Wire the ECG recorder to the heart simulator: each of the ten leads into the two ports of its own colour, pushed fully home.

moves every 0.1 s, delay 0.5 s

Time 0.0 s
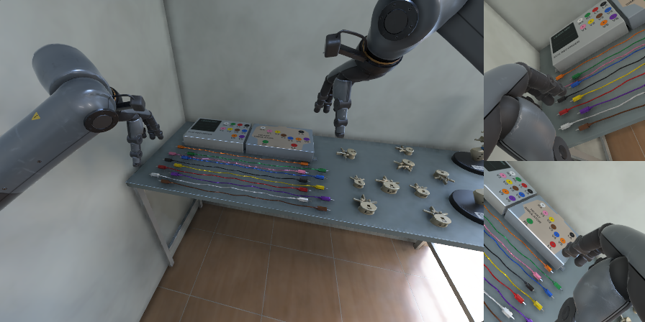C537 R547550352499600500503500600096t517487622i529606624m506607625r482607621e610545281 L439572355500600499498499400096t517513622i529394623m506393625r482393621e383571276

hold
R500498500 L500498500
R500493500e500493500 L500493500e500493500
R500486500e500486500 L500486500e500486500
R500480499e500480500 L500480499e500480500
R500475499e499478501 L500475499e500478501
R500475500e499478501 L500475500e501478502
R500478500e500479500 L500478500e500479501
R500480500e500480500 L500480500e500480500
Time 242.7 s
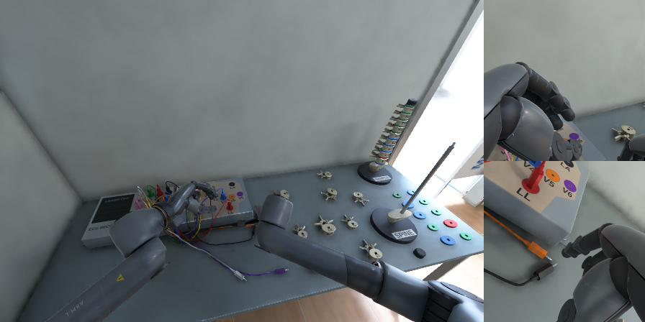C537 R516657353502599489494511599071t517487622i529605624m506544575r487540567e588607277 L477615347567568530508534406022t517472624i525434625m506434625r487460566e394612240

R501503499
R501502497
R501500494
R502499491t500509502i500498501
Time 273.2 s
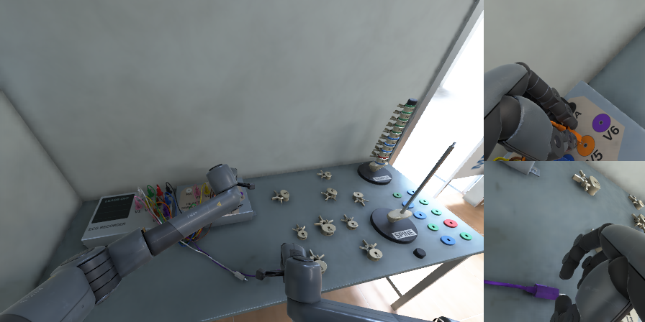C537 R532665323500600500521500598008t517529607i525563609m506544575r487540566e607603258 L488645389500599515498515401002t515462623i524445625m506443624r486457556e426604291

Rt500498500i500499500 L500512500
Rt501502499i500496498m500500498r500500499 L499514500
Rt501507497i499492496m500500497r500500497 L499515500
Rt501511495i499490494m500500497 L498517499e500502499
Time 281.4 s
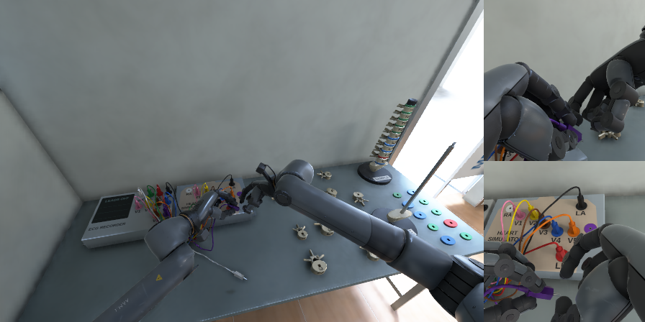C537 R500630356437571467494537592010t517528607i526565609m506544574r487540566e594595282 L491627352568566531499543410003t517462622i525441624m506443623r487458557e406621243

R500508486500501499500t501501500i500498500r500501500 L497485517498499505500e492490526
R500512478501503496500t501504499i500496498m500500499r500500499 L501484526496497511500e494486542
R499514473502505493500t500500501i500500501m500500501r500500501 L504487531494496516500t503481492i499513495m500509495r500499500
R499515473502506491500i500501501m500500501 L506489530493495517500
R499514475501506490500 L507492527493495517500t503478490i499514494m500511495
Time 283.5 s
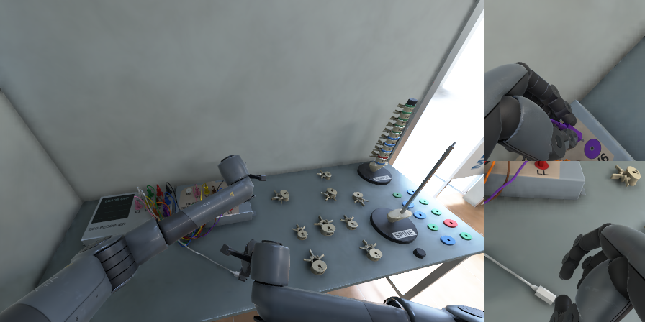C537 R500653317463592487531525591008t518529608i525563609m506544575r487540567e595609267 L497640392500599514497514401002t517461622i525442624m506444623r486457557e434601295

R499504501501501497500 L499505500
R498509501502502493500 L498511501
R497511501503504489500 L498512501500500501500e500499500
R497510501504505487500 L499510501
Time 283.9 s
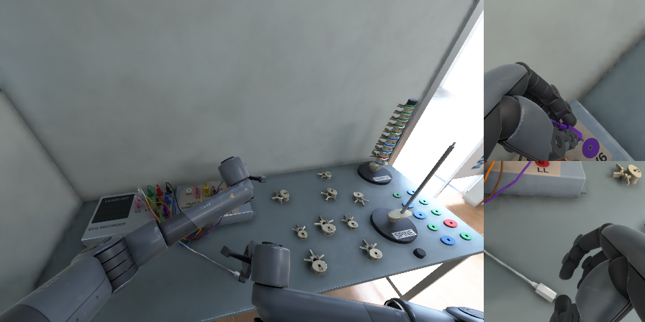C537 R500653317463592487531525591008t518529608i525563609m506544575r487540567e595609267 L497640392500599514497514401003t517462622i525442624m506444623r486457556e434601295

R497509501504506485500 L500507500500500500500
R498510500504506485500e474505515 L500506499
R497512500504505486500 L500505500
R497515501504504487500 L500506500
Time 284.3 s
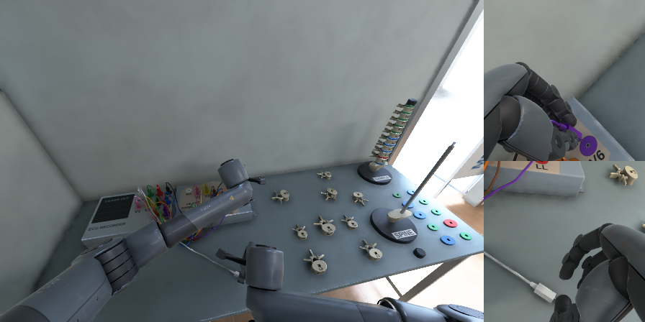C537 R500656317472595490537520591008t518529608i525563609m506544575r487540567e590610270 L496644393499599514497514401003t517462622i524442624m506444623r486457556e434601295

R498518501502503492500 L500506500
R499520502501501497500 L500508500t503478491i499514495m500510495r500500501
R500517501 L500511500t504475489i499516494m500512494
R500512501t500502500i500498500 L500511500t504472487i499517493m500513493
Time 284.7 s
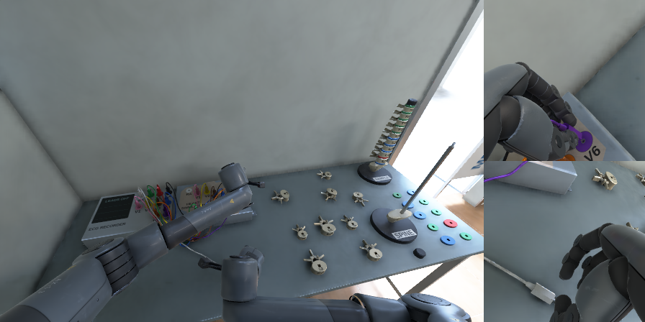C537 R499660318492600498547505588008t518529608i525563609m506544575r487540567e580613275 L496646393499599514497514401003t517462622i524442624m506444623r486457556e434602295

R500507501t500505500i500495500 L499513500
Ri500495500 L499516500i499518492
Ri500495500 L499518500
Rt500501499i500497498m500500499r500500499 L499518500t504471486i499516493m500512494
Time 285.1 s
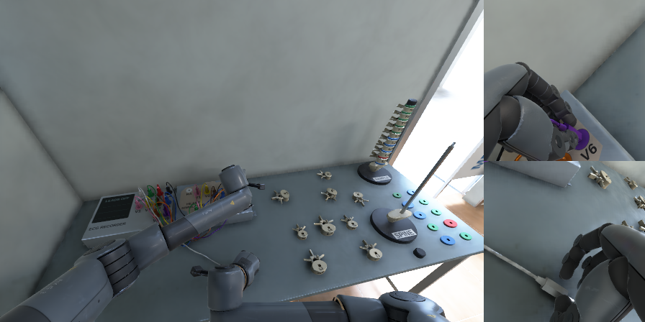C537 R499669319500600500549500587008t518529608i525563609m506544575r487540567e575615276 L497648393499599515497515401002t517462622i524442624m506444623r486457557e435602295

Rt501505497i500493496m500500497r500500497 L499519500
Rt501510494i499490493
Rm500500497r500500497
Rt502511495i499490495m500500497r500500497
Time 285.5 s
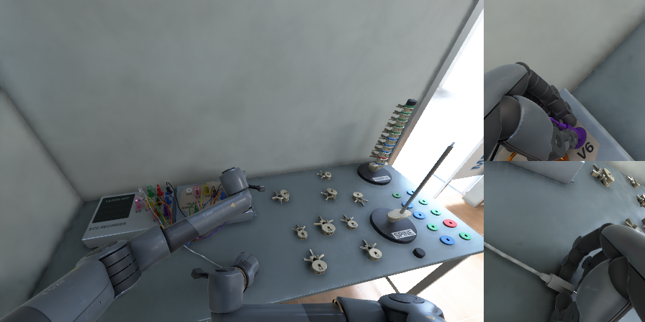C537 R499669319500600501549499587002t517533608i525559610m506544575r487540567e575615276 L497650394500599516497516401001t517461622i524442624m506444623r486457557e436603295

Rm500500497r500500497
Rm500500497r500500497
Ri499491496m500500497r500500497
R501502505
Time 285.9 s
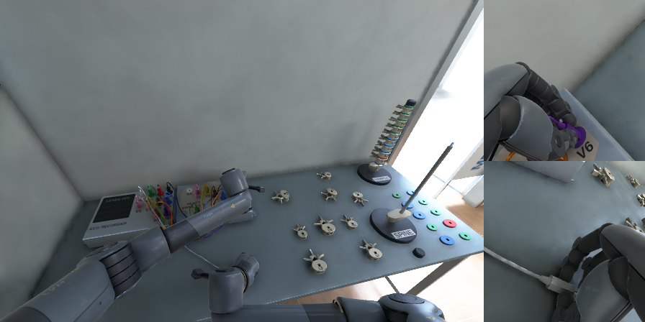C537 R499670319500600501549500587000t516534606i525557607m506544572r487540563e575615276 L497650394500599516497516401001t517460622i525442624m506444623r486457557e436603295

R501503505m500500497r500501497
hold
hold
R503494494t504511496m500501498r500501499 L499509500t502481492i499511496m500509496
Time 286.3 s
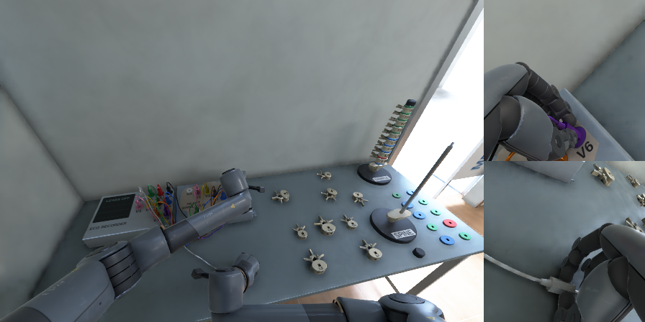C537 R499670319500600501549500587000t516534606i525557607m506544568r487540560e575615276 L497650394500599516497516401001t517460622i525442624m506444623r486457557e436603295

R505484485e509498498 L499501500t500495498i500503499m500502499
R505469484499497504500e517494498 L499499501t500501500i500500499m500500499
R504458488498494508500e523490498 L500498500t500501500i500499500m500499500
R503460501497492512500e526487499 L500498500t500501500i500498500m500498500
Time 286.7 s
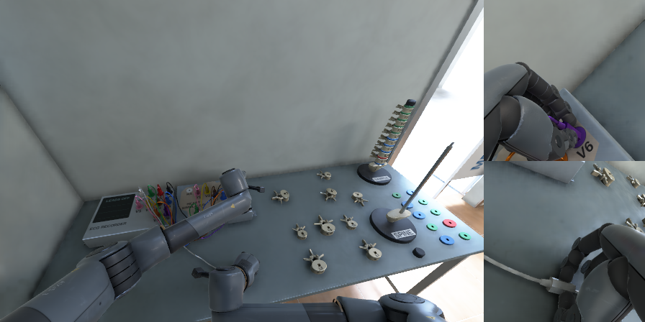C537 R499670320500600501549500587000t516534606i525557608m506544565r487541557e575615277 L497650394499599516497516401001t517460622i525442624m506444623r486457557e436603295

R501467515497490514500 L500495500t500502500i500498500m500498500
R499475524497489515500 L499485499t500508500i500495500m500493500r500501502
R498481525497489516500 L497474495t500509501i501495500m500492501r500502506
R498485525497489516500 L494463486500500498500m500494501r500503507e480495499
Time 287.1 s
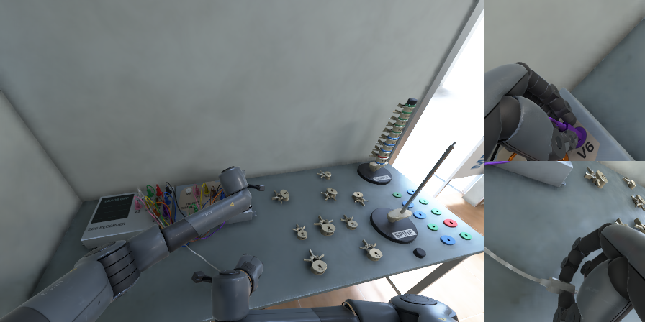C537 R501657313494600499545504589000t516534607i525557608m506545564r487542557e582613274 L496649393499599514497514401005t517462622i525439624m506442623r486457557e435603294

R499487525497489516500 L490458477501500496500i500499500m500498501r500501506
R498488526497489516500 L487462471502501490500r500500504
R498490527497489516500t504511494r500501500 L485470469504502485500
R497490530497489516500 L485478471505502482500r500500502
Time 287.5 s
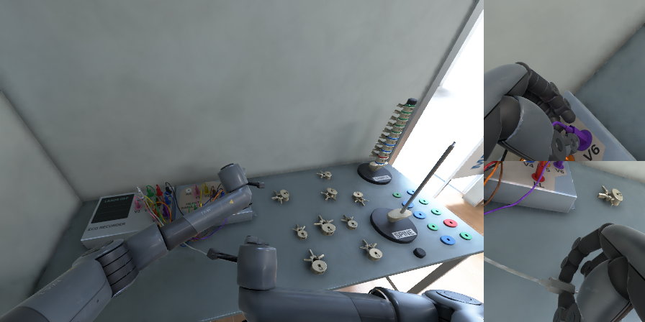C538 R500646321473596492528516595000t516534607i525557608m506545564r487542557e592606273 L496643392499599514497514401017t517469622i525434625m506436623r487458559e433602294

R497490533497489516500 L487484473505502481500
R497490539497489516500e499486515 L487487474505502481500
R496489542498491514500e493486521 L488489474505502481500
R495490538499494510500 L488491473505503481500
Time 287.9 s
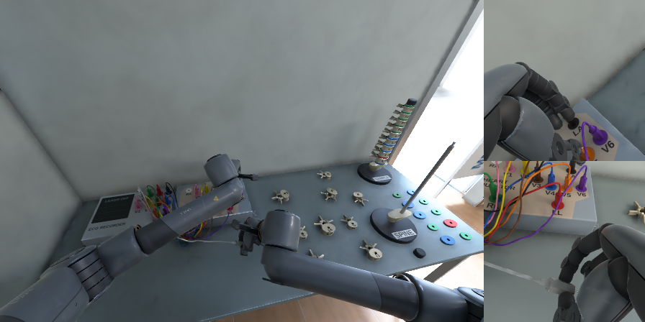C537 R498640332454586481507525597000t516534607i525557608m506545564r486542557e599601272 L491627381513597518498519402022t517472623i525433625m506433624r487459566e419604288

R495493527499497505500 L487493471505503482500
R497496514 L486493466505502482500e482508449
L487495462505502482500e485506446
L493499466503501487500
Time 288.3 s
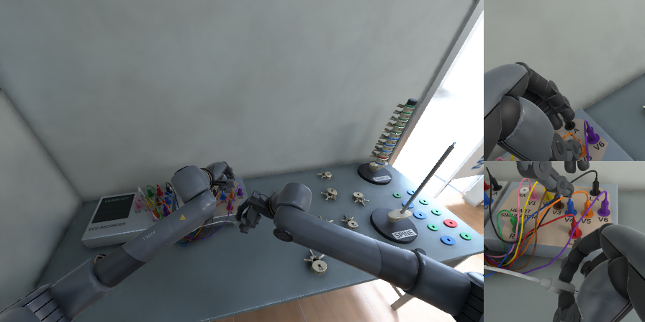C537 R496635347439573469486528595000t516534607i525557608m506545564r486543557e598596278 L487620369540588525502527404022t517472623i525433625m506433624r487460567e407611271

L499504476501501494500
L502505489
hold
L500501500500500500500
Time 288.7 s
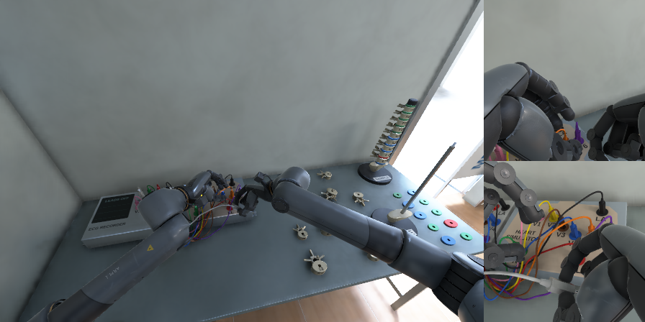C537 R495633354437570466481528594000t516534607i525557608m506545564r486543557e595594283 L482617355563572529506533406022t517472623i525433625m506433624r487460567e400615250

R500500500 L500500500
Rt505511494
hold
hold
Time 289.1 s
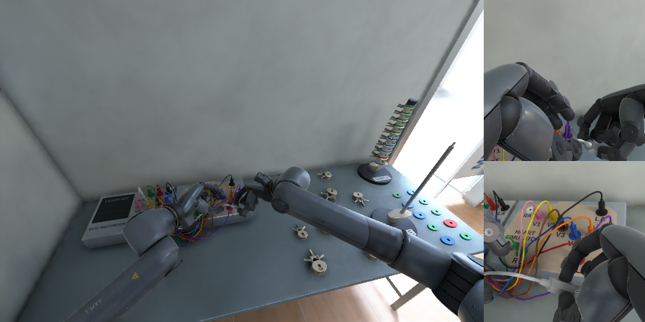C537 R494633354437570467482528594000t516534607i525557608m506545564r486543557e595594283 L482618349567568530508534406022t517472623i525433625m506433624r487460567e399616242

R500500499
R499499498 L500501500
R500499498
hold
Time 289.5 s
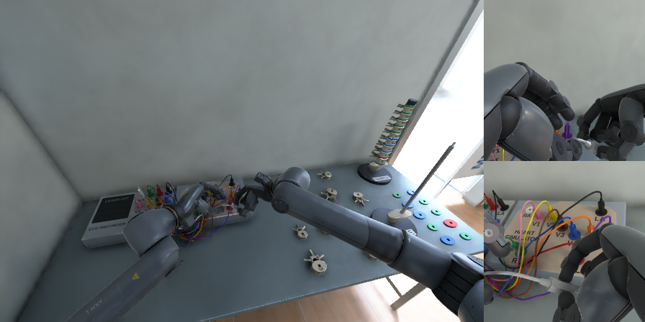C537 R495633354437570467482528594000t517534607i525557608m506545564r486543557e595594283 L482618349567568530508534406022t517472623i525433625m506433624r487460567e400617242

R500500500
hold
L501501501
L505505502503502501500
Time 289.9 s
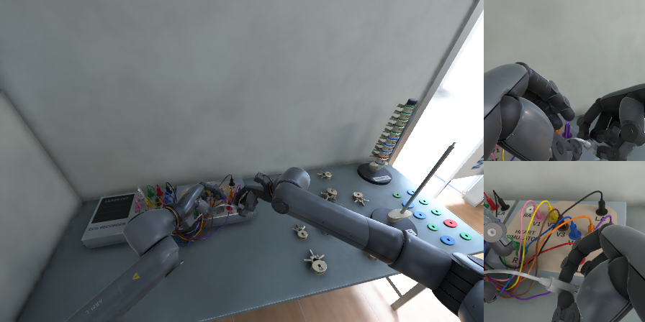C537 R494633354437570467482528594000t517534607i525557608m506545564r486543557e595594283 L482618349567568530508534406022t517472623i525433625m506433624r487460567e400617242

L509510503506505502500
L512513503506505503500
L514515504505504503500
L514515504503503501500
L513514504t500498500i500503500m500503500
L509510503t500496500i500505500m500505500
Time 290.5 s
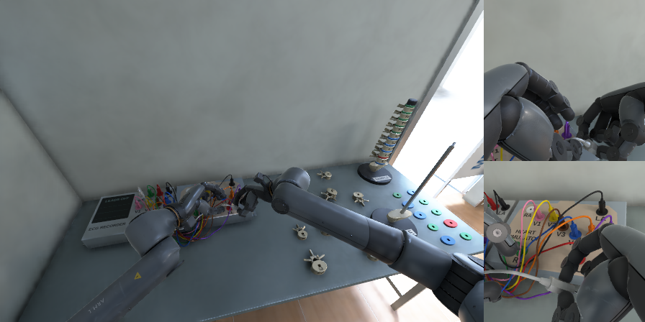C537 R494633354437570467482528594000t517534607i525557608m506545564r486543557e595594283 L484619350567568530505537407022t517472623i525433625m506433624r487460567e401617242

L506505502i500505500m500505500
L502502501t500497500i500505500m500505500
Lt500497500i500505500m500505500
Lt500497500i500501500m500504500
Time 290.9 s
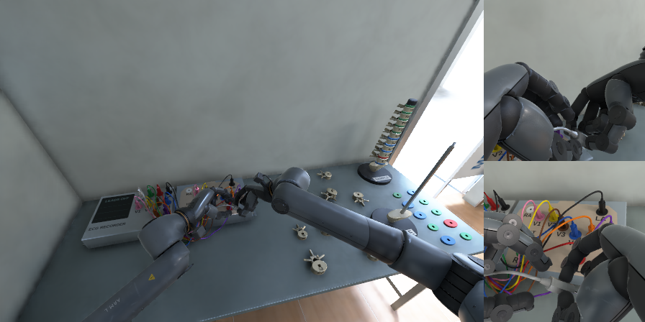C537 R494633354437570467482528594000t517534607i525557608m506545564r486543557e595594282 L490627352567568531499542409021t517472623i525434625m506434624r487460567e405620244

Lt500497500
Lt500497500
Lt500494498i499506498m500504498r500500499
Lt502482493i499513496m500510495r500500497
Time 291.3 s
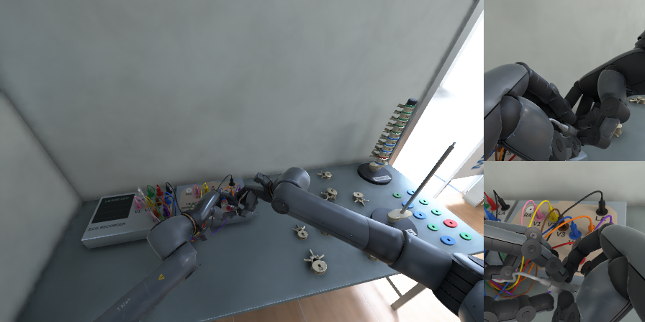C537 R494633354437570467482528594000t517534607i525557608m506545564r486543557e595594282 L491628352567568531499542409012t517468623i525439625m506440625r487460567e407621244

Rt503508496i499493497 Lt504471486i498519493m500515492
R499499500t501502499i500498499 L499499499t504470485m500515492r500500497
R499498499t500499500i500500499 L499498499t504471486i499518493r500500497
Rt500499500i500501500 L499498499r500500497
